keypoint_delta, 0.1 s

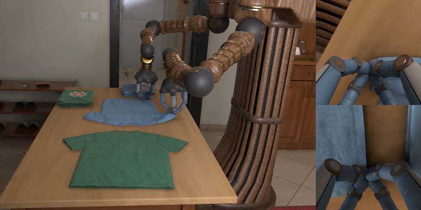R -44 570 1752, -1 100 5, 69 -3 72, 4, tips 0 -13 173, 7 -2 171, 0 10 172, -10 1 172. L 114 549 1507, 14 99 2, -7 3 -100, 2, tips 0 12 174, 9 1 172, 0 -9 173, -10 0 172. Base. Camera 584, 2 33 94, 100 -5 0

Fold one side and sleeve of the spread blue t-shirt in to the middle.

R501496500503500503497500497t500512493i485501490m500482487r518499488 L500500500501500504500500495t500487492i482499487m500520486r519500487 B500500500
